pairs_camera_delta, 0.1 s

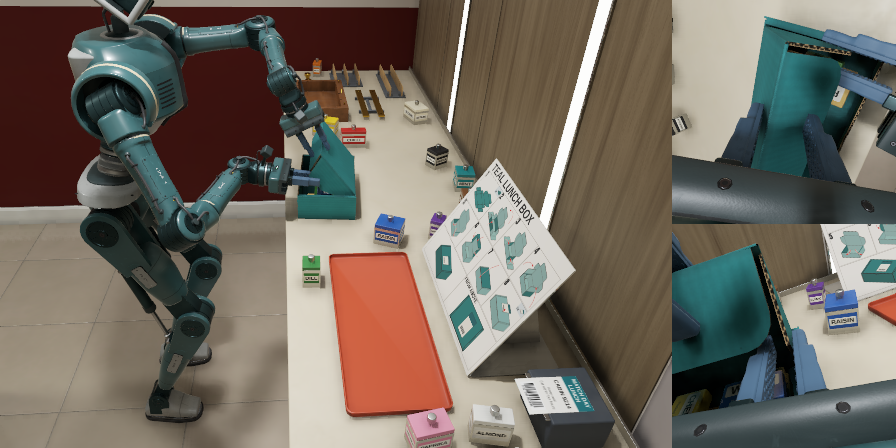R -55 -121 1498, 99 11 1, -6 61 -79, 17. L -47 -206 1510, 44 74 51, -90 36 24, 38. Base. Camera 1678, 2 -83 -56

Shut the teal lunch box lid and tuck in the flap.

R: position x=-30 y=-2 z=-2 rotation rx=-0.1 ry=+0.0 rz=+0.1 grip=-1 | L: position x=+1 y=+1 z=+1 rotation rx=-0.2 ry=+0.2 rz=-0.3 grip=-1 | base forward=+0 left=+0 turn_left=+0.0
